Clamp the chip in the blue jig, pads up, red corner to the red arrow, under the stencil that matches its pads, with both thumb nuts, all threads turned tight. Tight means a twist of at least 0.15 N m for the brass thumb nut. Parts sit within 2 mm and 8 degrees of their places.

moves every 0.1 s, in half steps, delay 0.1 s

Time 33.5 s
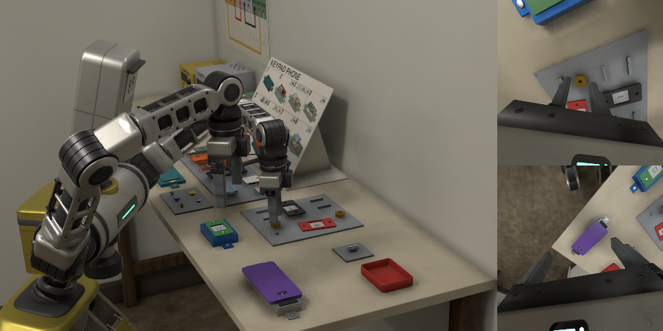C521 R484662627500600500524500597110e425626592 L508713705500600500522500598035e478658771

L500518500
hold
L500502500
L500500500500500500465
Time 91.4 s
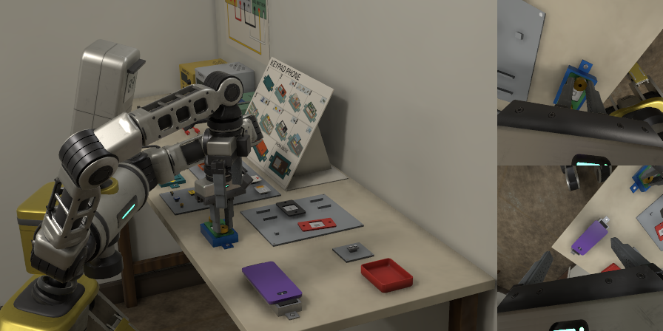C521 R485662627500600500524500597110e425626592 L477711690500600500411500453023e491674758

hold
L500498500500504500500
hold
hold
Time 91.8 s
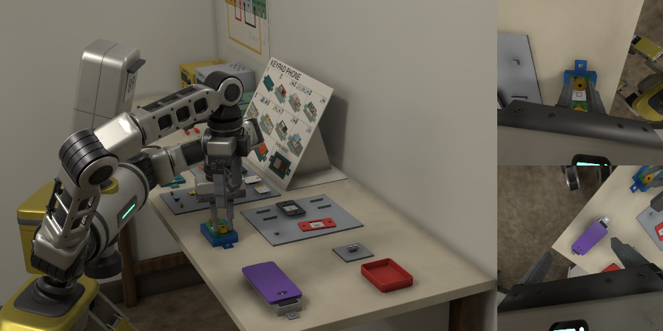C521 R484662627500600500524500597110e425626592 L477711690500600500402500481023e491676757

L500500500500496500510
L500500500500486500500
L500500500500450500500
L500500500500412500500e493480507
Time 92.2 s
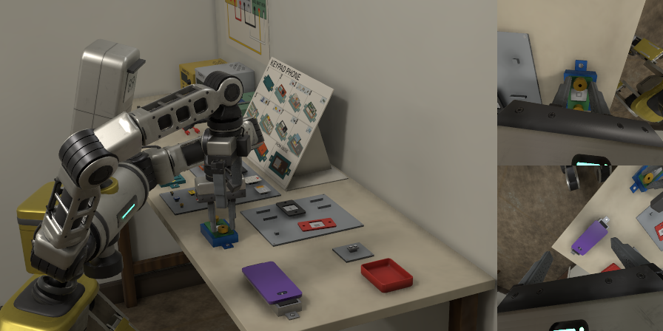C521 R484662627500600500524500597110e425626592 L477711690500600500403500477033e491676757

L500500500500394500500
L500500500500390500500
L500502500500390500500e491478507
L500500500500390500500
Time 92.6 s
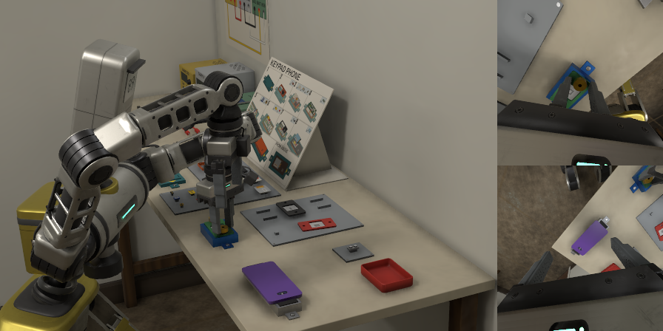C521 R484662627500600500524500597110e425626592 L477711690500600500441500419033e490672759

L498500500500390500500
L500500500500390500500e489474506
L500500500500392500500
L500498500500392500500
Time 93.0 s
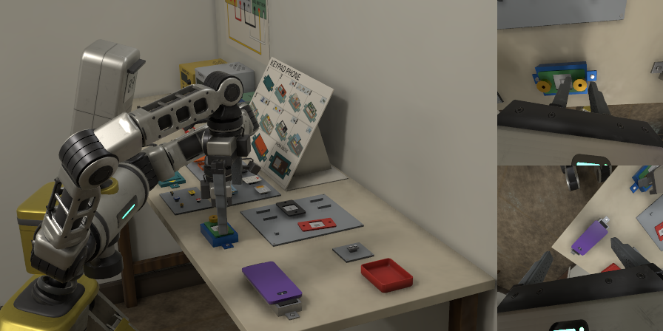C521 R485662627500600500524500597110e425626592 L476711690500600500518500402033e488667760

L500500500500390500500
L500500500500390500500e488476504
L500500500500390500500
L500500500500390500500
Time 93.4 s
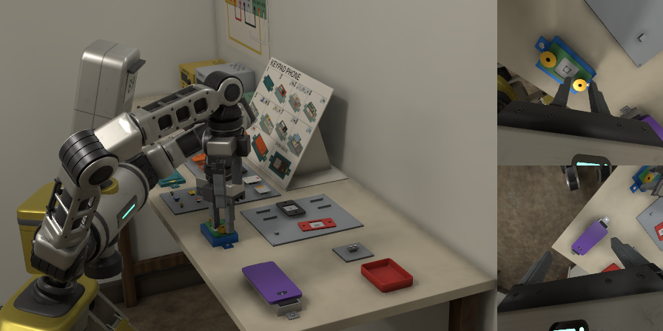C521 R485662627500600500524500597110e425626592 L477711690500600500583500445033e486662761

L500500500500392500500e486476504
L500500500500392500500
L500500500500390500500
L500500500500390500500e484472502
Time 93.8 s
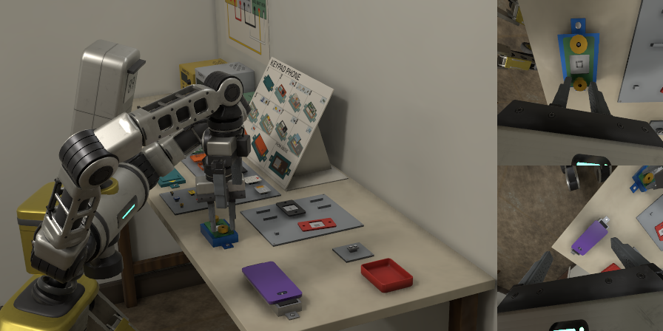C521 R484662627500600500524500597110e425626592 L476711690500600500598500521033e483657762

L500500500500390500500
L500498500500392500500
L500500500500392500500e484476500
L500500500500390500500
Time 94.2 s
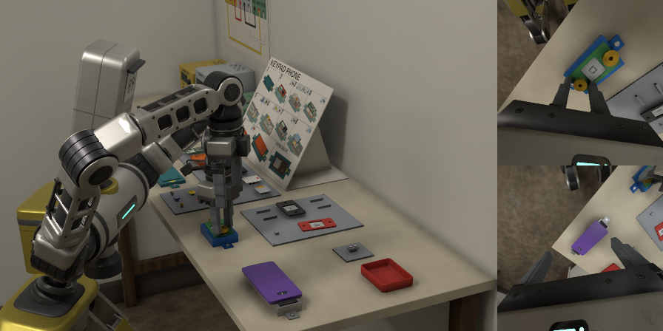C521 R484662627500600500524500597110e425626592 L476711690500600500552500585033e480652762

L500500500500390500500
L500500500498390500500e479470497
L500500500500390500500
L500500500500392500500
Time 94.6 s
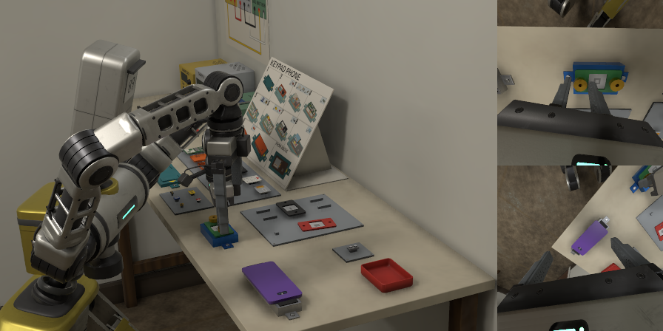C521 R485662627500600500524500597110e425626592 L477711690500600500474500597033e476646761

L500500500500392500500e477472493
L500500500500396500500
L500498500500426500500
L500498500500460500467
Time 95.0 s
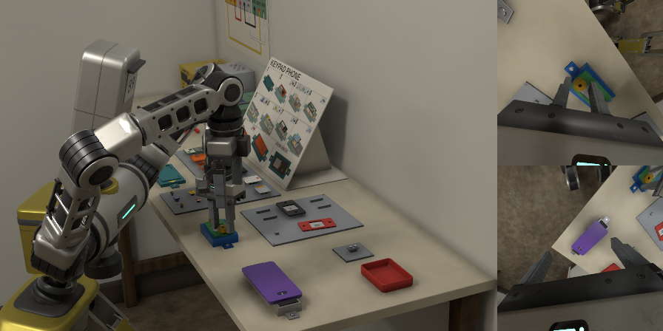C521 R484662627500600500524500597110e425626592 L476711690500600500413500550033e471640760

L500500500
L500500500500510500500
L500500500500550500500
L500500500500590500500e517522508
